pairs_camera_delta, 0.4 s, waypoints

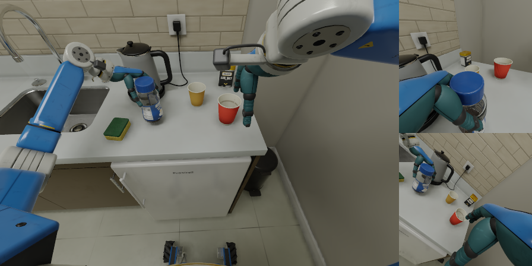R 97 -68 367, 0 66 75, 2 -75 66, 96, tips 15 -12 123, 21 106 124, 4 106 125. L -190 -137 605, 49 76 43, -52 65 -56, 71, tips 15 -2 126, 20 -88 126, 3 -87 125. Base. Head 1 49. Camera 494, 0 -66 -76

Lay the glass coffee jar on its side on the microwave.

R: position x=+1 y=+1 z=-2 rotation rx=+0.1 ry=+0.0 rz=+0.0 | L: position x=+0 y=-57 z=-86 rotation rx=+23.9 ry=-0.6 rz=+10.6 grip=-15 thumb thumb_x=+2 thumb_y=-45 thumb_z=-5 index index_x=+0 index_y=+34 index_z=-6 middle middle_x=+1 middle_y=+18 middle_z=-3
